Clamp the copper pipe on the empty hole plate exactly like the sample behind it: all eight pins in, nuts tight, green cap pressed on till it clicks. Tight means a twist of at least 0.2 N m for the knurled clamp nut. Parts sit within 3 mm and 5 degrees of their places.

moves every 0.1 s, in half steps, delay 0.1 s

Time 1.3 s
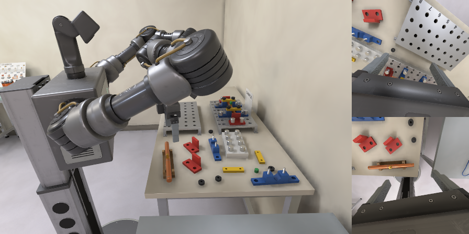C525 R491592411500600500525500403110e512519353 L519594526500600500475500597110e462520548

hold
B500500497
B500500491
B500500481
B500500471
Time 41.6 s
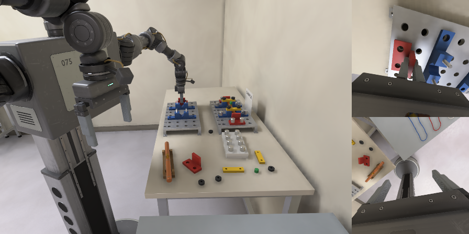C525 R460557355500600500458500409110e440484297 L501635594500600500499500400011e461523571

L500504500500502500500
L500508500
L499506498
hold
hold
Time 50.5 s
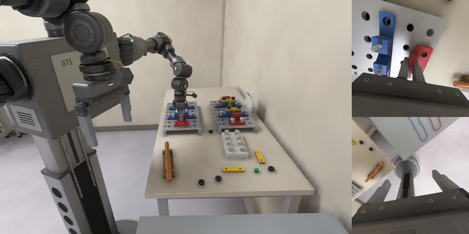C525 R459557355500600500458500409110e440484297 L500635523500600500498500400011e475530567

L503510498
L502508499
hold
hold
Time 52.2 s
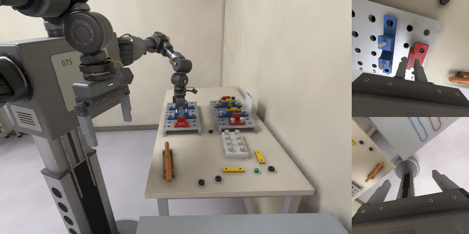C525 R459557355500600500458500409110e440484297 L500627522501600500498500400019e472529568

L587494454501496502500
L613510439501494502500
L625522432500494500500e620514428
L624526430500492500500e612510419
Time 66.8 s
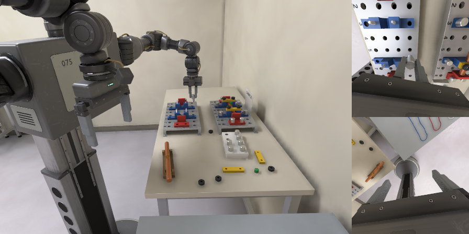C525 R460557355500600500458500409110e440484297 L518612557500600499597500475023e463524571

L440494619
L440502619
L439522617
L442540612
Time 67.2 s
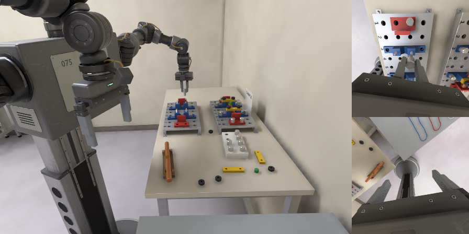C525 R459557355500600500458500409110e440484297 L507610578500600499597500475023e452514572

L454564590
L468578564
L483572533
L493552512
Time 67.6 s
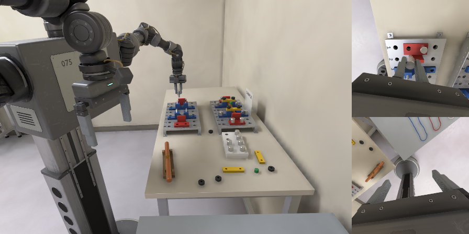C525 R459556355500600500458500409110e440484297 L496620599500600499597500475023e453517573

L498528501
hold
hold
hold
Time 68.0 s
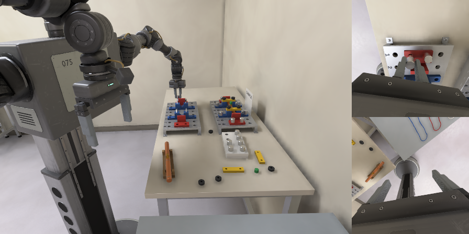C525 R460557355500600500458500409110e440484297 L495630603500600500597500475023e456520572

hold
L502502499
L500506500
L500510500
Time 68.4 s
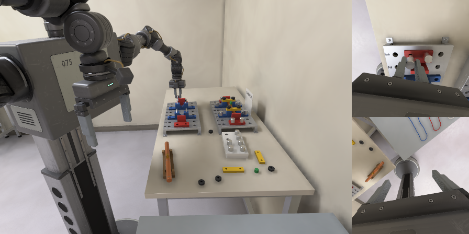C525 R460557355500600500458500409110e440484297 L495630603500600500597500475023e456521572

L500510500
L500510500
L499510498
L499512498
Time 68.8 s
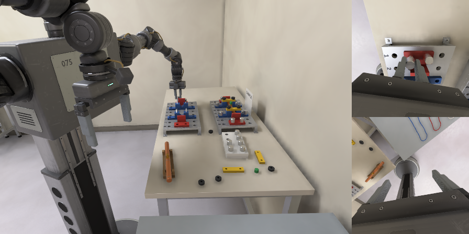C525 R460557355500600500458500409110e440484297 L495632603500600500597500475023e457522572

L500512500
L500510500
L499510498
L499510498
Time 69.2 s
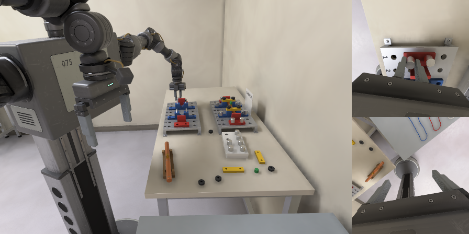C525 R460557355500600500458500409110e440484297 L495635603500600500597500475023e458523572

L500510500
L500506500
hold
hold
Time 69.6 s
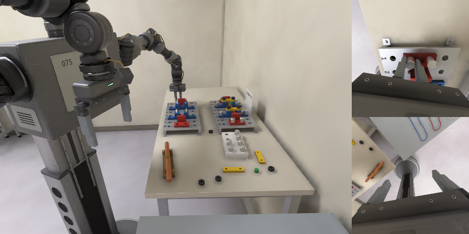C525 R460557355500600500458500409110e440484297 L495637603500600500597500475023e459524572

hold
L500500500500500500514
L500500500500500500509
hold
hold
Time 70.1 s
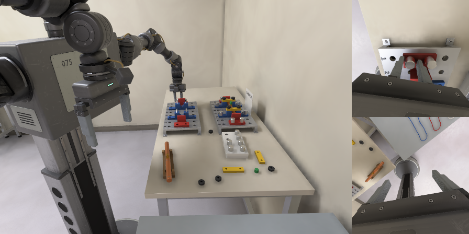C525 R460557355500600500458500409110e440484297 L495637603500600500597500475036e459524572

hold
hold
L499492498
L499476498e482490505
L501456497e476482504
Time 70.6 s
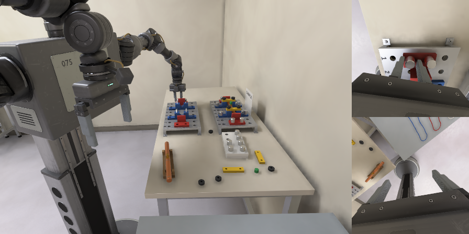C525 R460557355500600500458500409110e440484297 L495636602500600500597500475032e459524572

L504440492500502500500e473474503
L515436476500504500503
L535440448500508500500
L555454420500510500500
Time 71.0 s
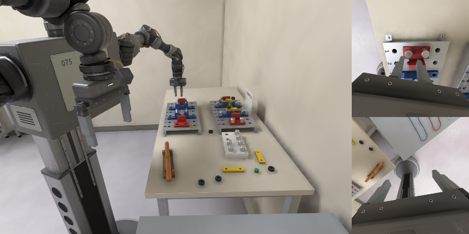C525 R459557355500600500458500409110e440484297 L497624599500600500596500473032e454519573

L569474402500512500500
L577490392498514501500
L581500387498518501500
L578506389500520500500
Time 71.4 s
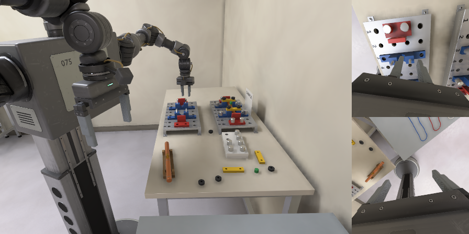C525 R459557354500600500458500409110e440484297 L511619579500600500593500464035e457517572

L576512387500522500500
L576516387500524500500
L578518389500526500500
L578520389500528500500
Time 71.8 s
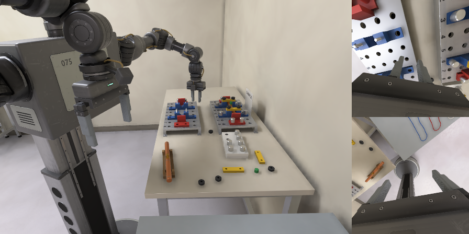C525 R459557355500600500458500409110e440484297 L525621559500600500588500452035e472523568

L578520389500528500500
L576522390500526500500
L578522389500524500500
L576522390500524500500e590538429
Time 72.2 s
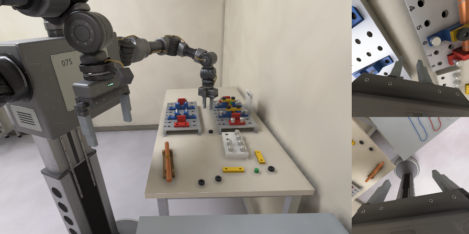C525 R460557355500600500458500409110e440484297 L543626534500600500575500434035e490533559

L576522390500522500500e588530420
L576522390500520500500
L576522387500516500500
L574520394500514500500
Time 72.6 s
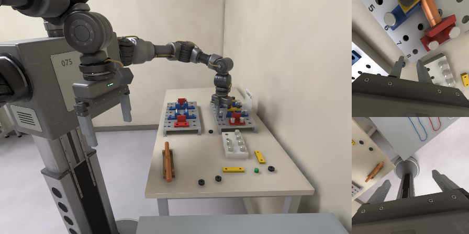C525 R460557355500600500458500409110e440484297 L558631511499600500564501423035e508540543

L569520402499512498500
L557516416501508497500
L541512439501506497500
L525506462
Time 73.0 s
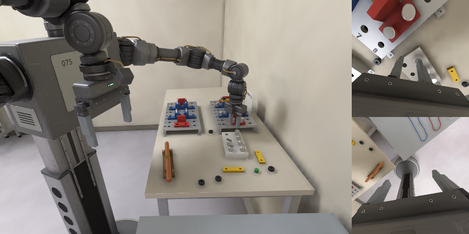C525 R460557354500600500458500409110e440484297 L571634492500600500559500419035e521545522

hold
L503500498500500500500
L499500503
hold
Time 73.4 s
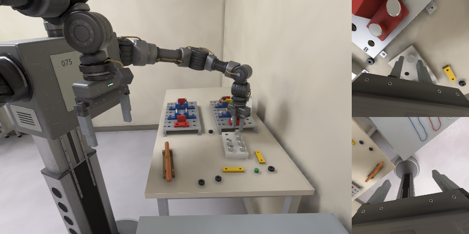C525 R459557355500600500458500409110e440484297 L574635489500600500558500418035e524546516

L500502500
L499514498
L499528498
L499536498
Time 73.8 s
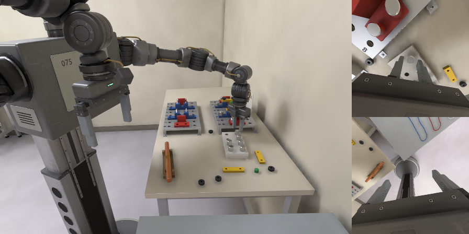C525 R459557354500600500458500409110e440484297 L573637489500600500558500418035e524546516

L500536500
L500524500
hold
hold
